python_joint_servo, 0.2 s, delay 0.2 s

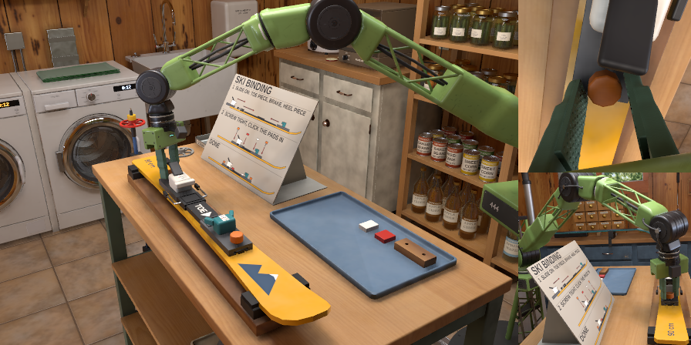R joints 17 55 60 7 69 24, 1035 -268 944, -4 13 -99, 70 71 7, 34. Torso joints 605. Base. Camera 1059 976 1487, -19 -90 -40, -98 22 -2
arm.servo_j([0.296, 0.967, 1.047, 0.125, 1.209, 0.423])
arm.gripper.move(0.034)
torso.move(0.605)
base.move(0.000, 0.000, 0.000)

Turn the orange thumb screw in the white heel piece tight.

arm.servo_j([0.305, 0.979, 1.021, 0.166, 1.255, -0.212])
